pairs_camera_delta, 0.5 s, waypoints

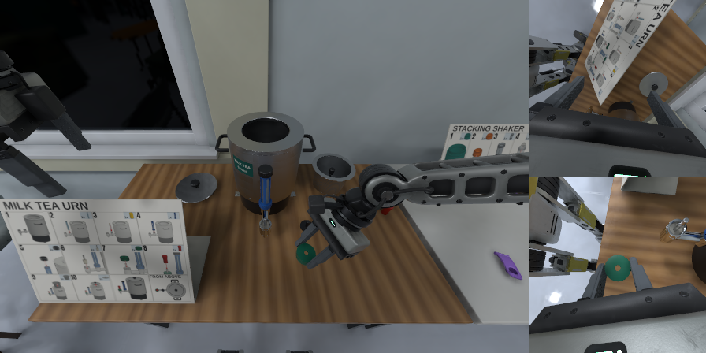R 94 169 393, -48 74 47, -37 -66 66, 40. L -329 -22 296, 0 71 71, -34 -66 67, 110. Base. Head 0 45. Camera 583, 0 -71 -71

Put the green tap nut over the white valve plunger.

R: position x=-83 y=-77 z=+40 rotation rx=-0.1 ry=+18.7 rz=+18.9 grip=-12 | L: position x=+0 y=+0 z=+0 | head pan=-0.1 tilt=-0.1
